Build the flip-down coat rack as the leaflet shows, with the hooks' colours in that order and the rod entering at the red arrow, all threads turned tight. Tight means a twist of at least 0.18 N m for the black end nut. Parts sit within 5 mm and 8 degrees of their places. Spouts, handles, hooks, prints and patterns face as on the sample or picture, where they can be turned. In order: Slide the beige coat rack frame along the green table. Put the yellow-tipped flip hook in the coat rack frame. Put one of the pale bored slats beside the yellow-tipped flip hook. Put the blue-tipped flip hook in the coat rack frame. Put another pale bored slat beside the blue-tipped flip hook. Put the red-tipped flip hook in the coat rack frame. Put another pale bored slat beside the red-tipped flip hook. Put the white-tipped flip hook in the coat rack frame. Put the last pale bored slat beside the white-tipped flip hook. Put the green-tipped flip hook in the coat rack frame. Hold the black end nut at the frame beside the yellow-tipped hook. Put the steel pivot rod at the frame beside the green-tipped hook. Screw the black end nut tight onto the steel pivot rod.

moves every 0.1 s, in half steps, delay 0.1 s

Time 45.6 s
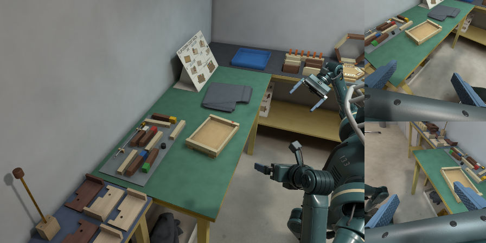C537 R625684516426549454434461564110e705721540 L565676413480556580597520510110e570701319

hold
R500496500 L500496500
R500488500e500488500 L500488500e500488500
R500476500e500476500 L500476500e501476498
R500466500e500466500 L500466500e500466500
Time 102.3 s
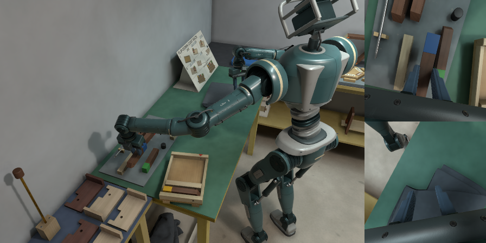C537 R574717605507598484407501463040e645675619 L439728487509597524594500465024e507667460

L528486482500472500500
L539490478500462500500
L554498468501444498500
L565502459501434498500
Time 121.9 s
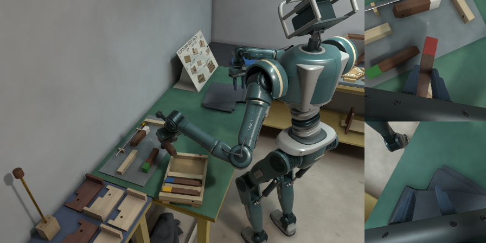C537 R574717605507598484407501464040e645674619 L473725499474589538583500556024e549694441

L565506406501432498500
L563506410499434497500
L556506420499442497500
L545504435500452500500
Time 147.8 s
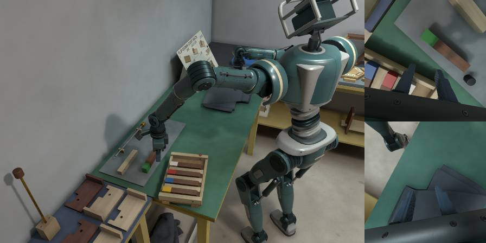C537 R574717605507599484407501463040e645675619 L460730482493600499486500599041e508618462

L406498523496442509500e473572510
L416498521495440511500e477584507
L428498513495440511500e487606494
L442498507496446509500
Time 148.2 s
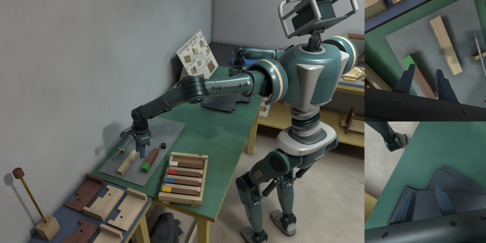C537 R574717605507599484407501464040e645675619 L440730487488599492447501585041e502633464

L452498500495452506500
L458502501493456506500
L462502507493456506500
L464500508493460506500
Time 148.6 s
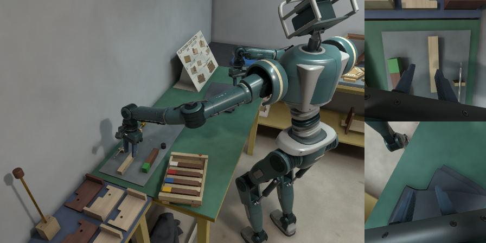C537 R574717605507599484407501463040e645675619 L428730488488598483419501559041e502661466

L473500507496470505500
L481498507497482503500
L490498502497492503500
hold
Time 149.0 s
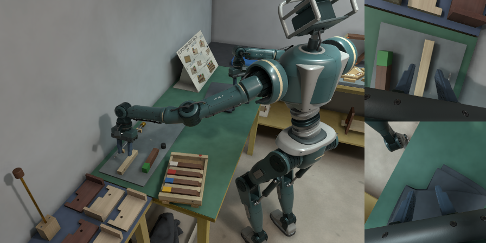C537 R574717605507599484407501464040e645675619 L423730490491597477408500539041e499667480

hold
hold
hold
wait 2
Le503514508
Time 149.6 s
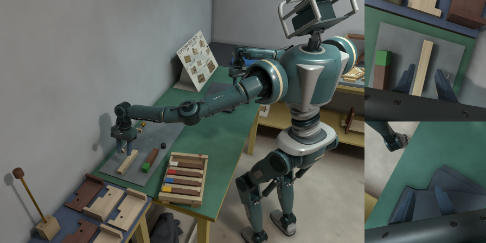C537 R574717605507598484407501464040e645675619 L422730490490597476408500538041e499667481

Le506522511
hold
L500500500e502516510
Le502520514
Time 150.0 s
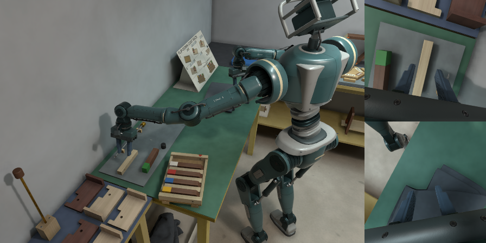C537 R574717605507598484407501463040e645674619 L422730490490597476408500538041e500670482

hold
hold
L501500498500500500500
hold
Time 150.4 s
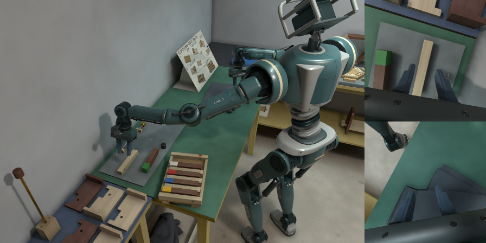C537 R574717605507598484407501463040e645675619 L422730490490597476408500538041e500673484

hold
L501512503
L503526503
L506538507
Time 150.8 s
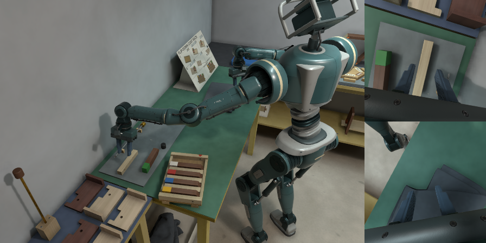C537 R574717605507598484407501463040e645675619 L422731490490597476408500538041e500673484

L506544507
L505542504
L502534501e498500508
L500526500e498496508
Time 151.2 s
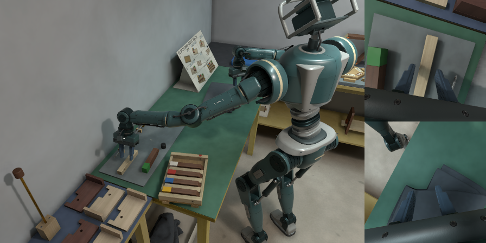C537 R574717605507598484407501464040e645675619 L423740491490597476408500538041e501676486

L500520500e498498510
L499512502e499500506
L500504500
hold
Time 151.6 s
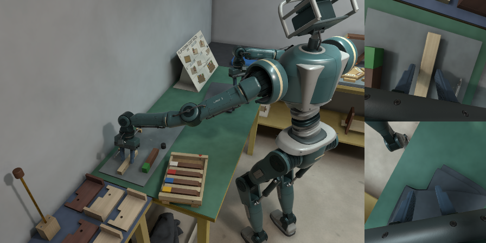C537 R574717605507598484407501463040e645675619 L423744491490597476408500538041e501675488

hold
L500500500500500500460
hold
hold
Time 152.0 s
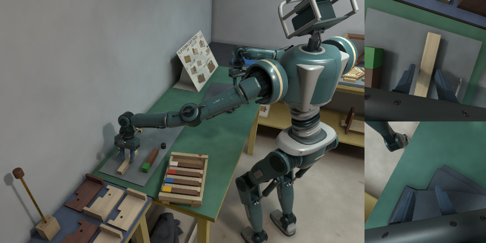C537 R574717605507598484407501464040e645675619 L423744491490597476408500538036e501675488

hold
hold
hold
L500498500
L500486500
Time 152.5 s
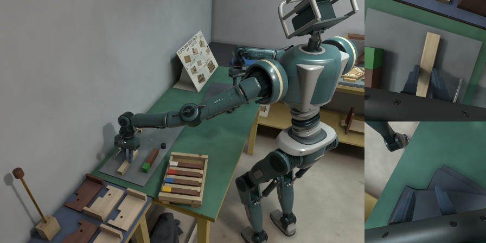C537 R574717605507598484407501463040e645675619 L423744491490597476408500538024e501675488

L500468500
L500444500500502500500
L500428500500510500500
L499434502500530500500
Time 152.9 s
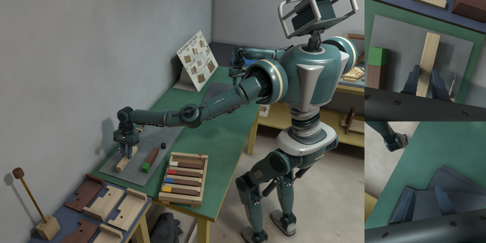C537 R574717605507598484407501463040e645675619 L423735491489597476408500540024e501674483

L499450502500550500500
L499472502500562500500
L500490504500566500500e513488453
L502498505500566500500
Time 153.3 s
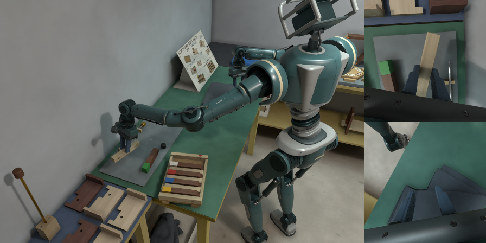C537 R574717605507598484407501463040e645675619 L423727491482597482430500571024e502669472

L504500506500566500500
L506500505500566500500
L511500505500566500500
L513500506500568500500
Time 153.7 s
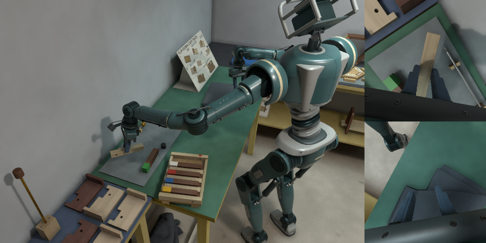C537 R574717605507598484407501464040e645675619 L425727492475597493472500596024e504665463

L514500504500568500500
L517502501500566500500
L522502501500566500500
L524502500500566500500
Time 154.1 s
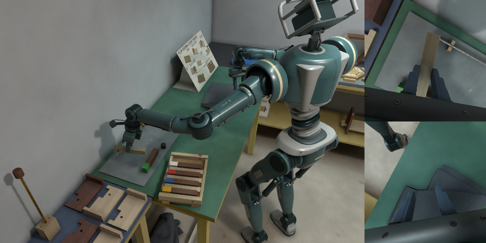C537 R574717605507598484407501464040e645675619 L428727493475597506522500598024e508666457

L526502501500566500500
L529502500500566500500
L531502499500566500500
L533500500499566502500
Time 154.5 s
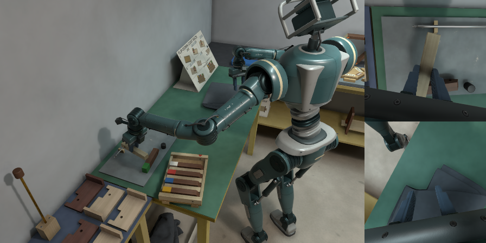C537 R574717605507598484407501464040e645675619 L434727493481597517566500575024e512669453

L536500499497568501500
L540502499498568499500
L543502498500566500500
L546502497500566500500
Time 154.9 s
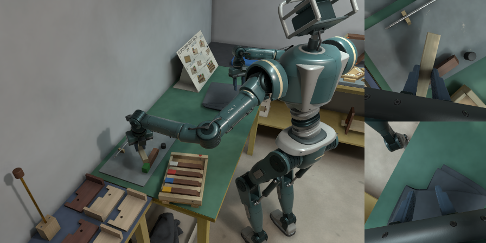C537 R574717605507598484407501464040e645675619 L442727492491597524594500534024e515671450

L549502494500566500500
L549502494500566500500
L549502494500566500500
L554502492498568499500
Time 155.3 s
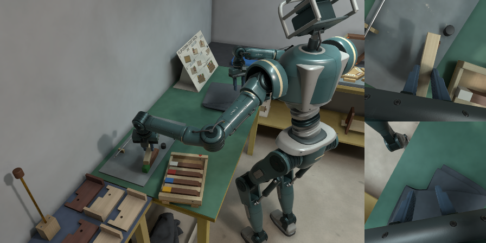C537 R574717605507598484407501464040e645675619 L453728491503597526599501486024e519672447

L557500491498568499500
L560502490500566500500
L561502491500566500500
L562502489500566500500
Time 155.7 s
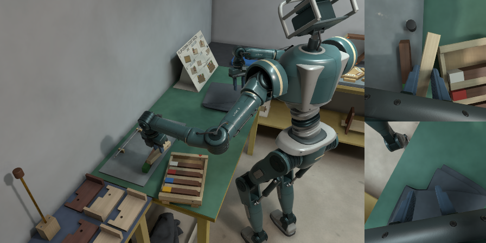C537 R574717605507598484407501463040e645675619 L465728489515597521580500440024e522672443

L565502488498566499500
L568504487498566499500
L569504488501566498500
L572502487501566498500
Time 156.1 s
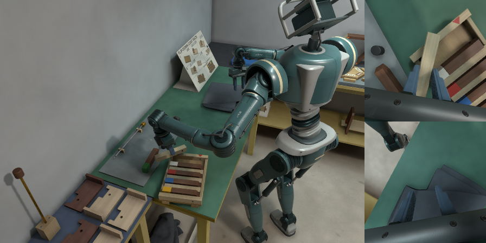C537 R574717605507598484407501463040e645675619 L480728487523597510541500409024e527672439

L572502487500564500500
L564502485498556499500e533512485
L553502489498548499500e529518489
L538502493501536498500
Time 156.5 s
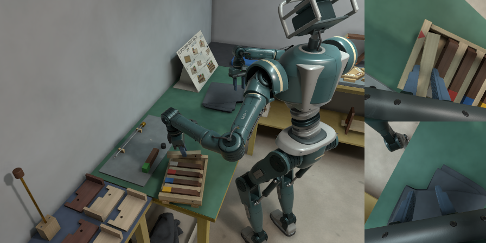C537 R574717605507598484407501463040e645675619 L495728484525597499497500400024e534673434

L525500494501522498500
L512498497500510500500
L504500500
hold
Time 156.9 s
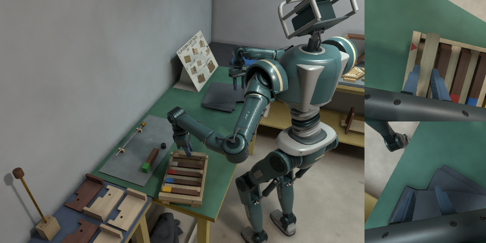C537 R574717605507598484407501463040e645675619 L499728483525597495482500402024e537673433

hold
L491510500501498507500
L485522500502498514500
L489524499501500512500
L496520500502500505500
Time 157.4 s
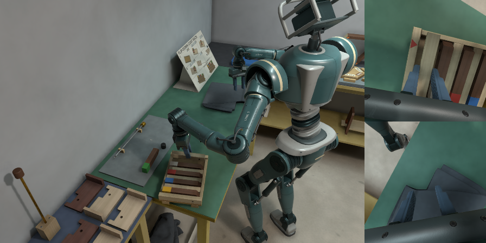C537 R574717605507598484407501463040e645675619 L498731483520598496483500402024e539674432

L498518499
L500518500
L503512499
L507506499498500499500
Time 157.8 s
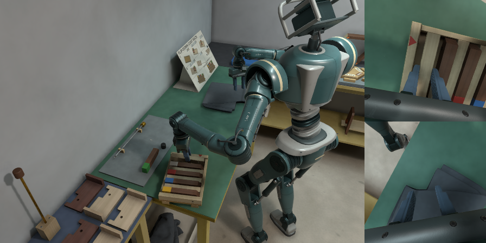C537 R574717605507598484407501464040e645675619 L497735483518598497482500402024e540675432

L505508498499500493500
L500512500497500488500
L497514501498500490500
L497516501
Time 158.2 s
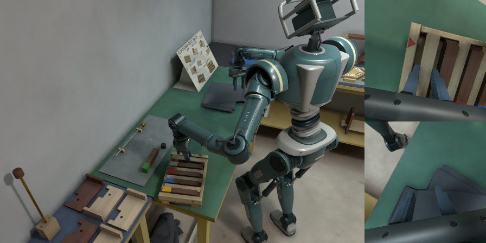C537 R574717605507598484407501464040e645675619 L498737483523597496483500402024e538675433

hold
hold
hold
L500502500500500500510
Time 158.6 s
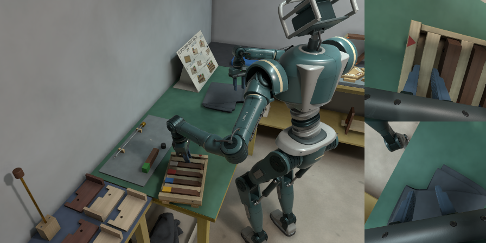C537 R574717605507598484407501463040e645675619 L498739483525597496482500402024e537675434

L500502500500500500505
hold
hold
L500490500
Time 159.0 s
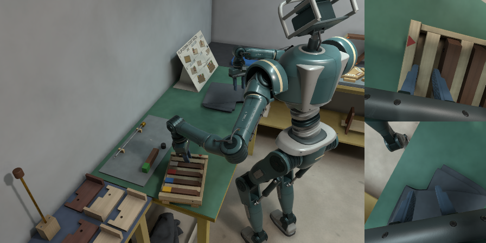C537 R574717605507598484407501464040e645675619 L498740483525597496482500402029e537675434

L500476500
L492464503499492502500
L475456511500476504500
L456464519499460506500
